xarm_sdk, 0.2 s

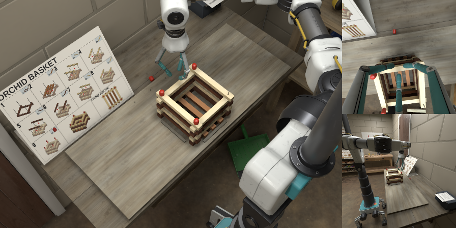R 514 -165 170, -2 0 -100, -62 -78 2, 30, tips 0 -22 200, 18 10 199, -18 10 200. Base. Camera -75 430 1264, 38 -36 -85, -70 -71 -1
arm.set_servo_cartesian([514.2, -164.6, 170.1, 178.9, 1.0, -38.6])
arm.set_gripper_position(144)
arm.move_thumb(0.0, -21.7, 199.8)
arm.move_index(18.2, 10.5, 199.4)
arm.move_middle(-18.2, 10.3, 199.6)
base.move(0.0, 0.0, 0.0)

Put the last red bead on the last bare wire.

arm.set_servo_cartesian([571.5, -164.8, 140.8, 178.9, 0.5, -57.6])
arm.move_thumb(0.0, -21.8, 199.8)
arm.move_index(18.3, 10.4, 199.3)
arm.move_middle(-18.4, 10.3, 199.5)
base.move(0.1, 0.1, 0.0)
